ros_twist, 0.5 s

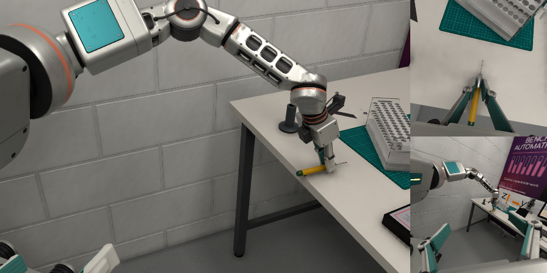R 495 -120 303, 0 99 -17, 90 8 42, 144. L 752 613 23, 28 28 -92, 71 -71 0, 15. Camera 786 -393 716, -31 78 -54, 93 37 1

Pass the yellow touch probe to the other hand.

right_twist: {linear: {x: 0.056, y: 0.113, z: -0.040}, angular: {x: 0.10, y: -0.32, z: -0.17}}
right_gripper: {position: 0.073}
left_twist: {linear: {x: -0.016, y: -0.070, z: 0.095}, angular: {x: -0.08, y: -0.01, z: -0.05}}
left_gripper: {position: 0.000}
